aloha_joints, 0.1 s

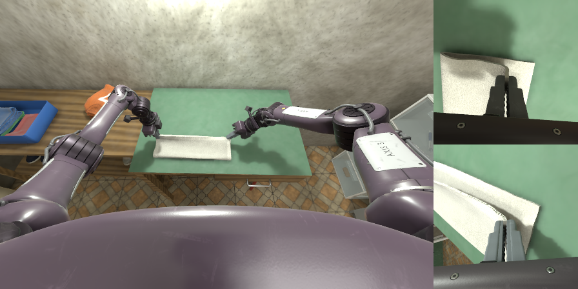R joints 70 23 -119 53 -19 36 -55, 570 -66 57, 1 67 -75, 24 -73 -64, 3. L joints 50 26 -41 38 -74 -42 -10, 576 304 58, -1 0 -100, 100 -1 -1, 3. Torso joints 826. Base. Head 0 60. Camera 124 0 760, 49 0 -87, 0 -100 0
[0.870, 0.454, -0.718, 0.668, -1.293, -0.729, -0.172, 0.02, 1.224, 0.398, -2.073, 0.927, -0.335, 0.629, -0.969, 0.02, 0.826, 0.000, 0.000, 0.000, -0.001, 1.048]

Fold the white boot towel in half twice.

[0.913, 0.408, -0.737, 0.546, -1.252, -0.721, -0.240, 0.00, 1.220, 0.362, -2.075, 0.884, -0.367, 0.621, -0.932, 0.00, 0.826, 0.000, 0.000, 0.000, 0.000, 1.047]
